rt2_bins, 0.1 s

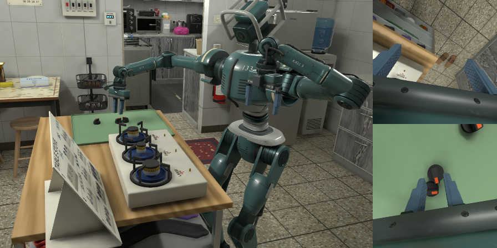R 423 -536 69, 12 5 -99, 33 -94 0, 30. L 289 284 297, 0 0 -100, 1 100 0, 110. Base. Camera 1191 970 632, -60 -72 -35, -78 62 4

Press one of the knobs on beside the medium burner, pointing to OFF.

0 128 128 128 128 128 128 186 128 128 128 128 128 128 0 128 128 128
